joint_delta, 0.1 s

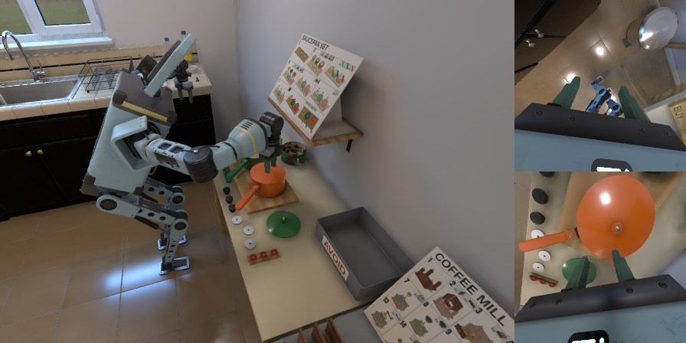R joints 136 59 -92 85 -85 99 -104, 558 -417 930, 0 0 -100, 77 64 0, 42. L joints 125 99 -70 136 106 -106 -100, 299 424 935, -1 0 -100, 66 -75 -1, 70. Torso joints 312. Base. Camera 230 -1246 1602, 24 75 -62, 95 -31 -1

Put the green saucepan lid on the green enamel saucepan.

R505534486438487499427500 L501499501500501499501500
